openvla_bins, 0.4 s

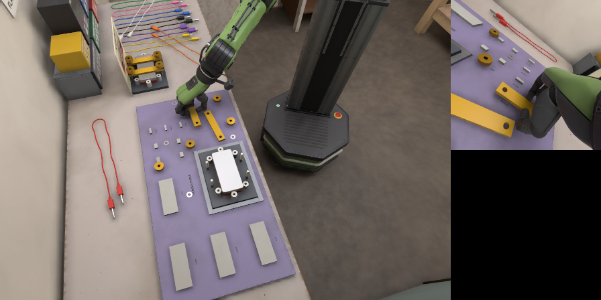R -107 -122 902, 0 51 86, -95 28 -16, 8, tips 18 30 106, 18 63 108, 7 44 65, -10 42 57. Base. Camera 728, 1 -51 -86

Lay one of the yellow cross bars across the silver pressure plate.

127 126 125 128 128 128 0 128 128 128 128 128 128 128 129 127 128 129 128 128 128 128
